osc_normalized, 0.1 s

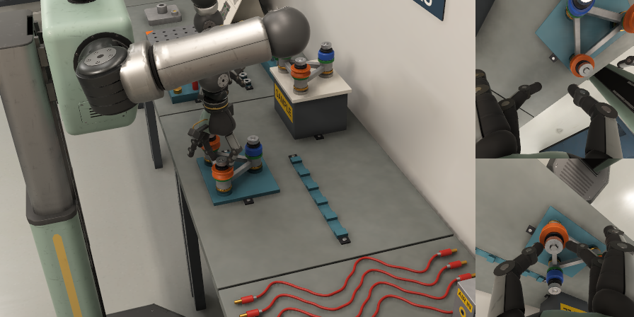R 317 -38 118, 1 0 -100, -62 78 0, 36, tips 0 -28 145, 23 83 143, 0 25 147, -23 88 141. L 355 162 170, 1 0 -100, -75 -67 0, 43, tips 0 31 145, 23 -102 129, 0 -29 146, -23 -101 131. Base. Camera 45 -1434 1067, 18 81 -56, 96 -26 -6

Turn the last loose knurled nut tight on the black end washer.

[-0.004, 0.002, 0.001, -0.003, -0.003, 0.329, 0.42, 0.000, 0.000, 0.000, 0.000, 0.016, -0.016, 0.000, 0.000, 0.000, 0.000, 0.040, -0.031, 0.000, 0.000, 0.000, 0.000, 0.000, 0.000, 0.32, 0.000, 0.000, 0.000, 0.000, 0.000, 0.000, 0.000, 0.000, 0.000, 0.000, 0.000, 0.000, 0.000, 0.000, 0.000]
